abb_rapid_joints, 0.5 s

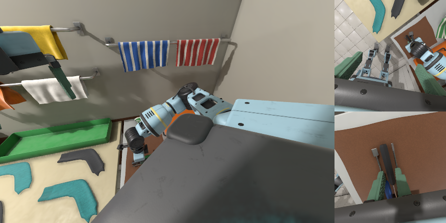R joints 89 47 -108 108 68 -67 17, 399 -235 806, 1 -2 -100, 77 -64 2, 22. L joints 128 -3 -73 67 -74 112 -104, 427 -61 1279, 0 0 -100, 0 -100 0, 110. Torso joints 485. Base. Head -54 40. Camera 105 -69 1417, 45 -62 -64, -81 -58 0
T_ROB_R: MoveAbsJ [89.0,46.8,-107.9,108.0,67.8,-67.1,17.3], vmax, fine, tool0;
T_ROB_R: g_MoveTo 21.8;
T_ROB_L: MoveAbsJ [127.9,-3.1,-73.2,66.6,-74.0,112.3,-103.7], vmax, fine, tool0;
T_ROB_L: g_MoveTo 110.0;
Set_torso [485.1];
Set_base [0.0,0.0,0.0];
Set_head [-54.3,40.1];

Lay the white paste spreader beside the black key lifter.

T_ROB_R: MoveAbsJ [90.9,48.1,-106.8,110.4,69.5,-69.4,17.3], vmax, fine, tool0;
Set_base [-0.1,0.1,0.0];
